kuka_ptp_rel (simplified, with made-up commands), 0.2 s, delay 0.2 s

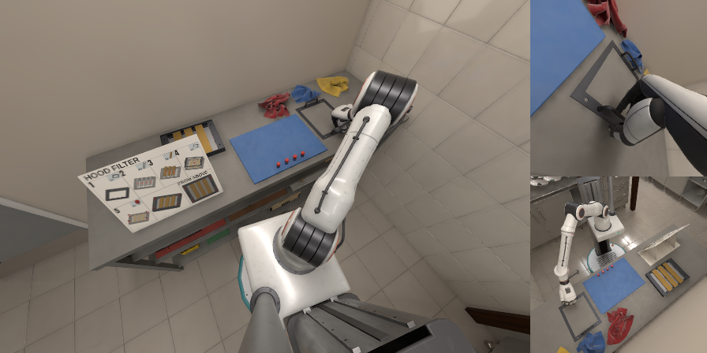R joints 49 48 86 -107 -23 66, 601 -518 876, 2 -34 -94, 100 7 0, 13, tips 22 42 176, 22 91 177, 9 62 104, -14 57 93, -30 56 83. Torso joints 591. Base. Camera 5 134 1640, 47 -15 -87, -31 -95 0

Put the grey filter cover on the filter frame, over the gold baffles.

GRIP(11.2)
SET_thumb({thumb_x 0.2, thumb_y 4.3, thumb_z -0.2})
SET_index({index_x 0.7, index_y -3.7, index_z -0.1})
